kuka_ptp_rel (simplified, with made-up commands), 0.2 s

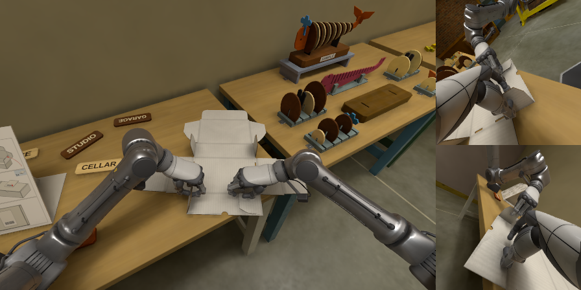R joints 21 40 -36 116 84 -58 -45, 484 -71 19, 1 37 -93, 2 93 37, 9, tips 17 34 121, 18 70 124, 7 47 80, -11 43 71. L joints 22 29 -31 123 62 -87 -29, 478 78 44, 0 -2 -100, -2 100 -2, 0, tips 18 -40 122, 23 -56 123, 7 -49 67, -11 -46 60. Torso joints 777. Base. Head 0 47. Camera 132 -1 636, 68 0 -73, -1 -100 0

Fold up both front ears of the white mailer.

R: PTP_REL {A1 -0.03, A2 0.02, A3 -0.01, A4 0.08, A5 -0.05, A6 0.01, A7 0.05}
R: GRIP(18.2)
R: SET_thumb({thumb_x -1.0, thumb_y -2.6, thumb_z 1.0})
L: PTP_REL {A1 -1.89, A2 0.04, A3 2.43, A4 -0.50, A5 3.21, A6 2.92, A7 -3.22}
L: GRIP(0.4)
L: SET_index({index_x 0.2, index_y -1.2, index_z -0.7})
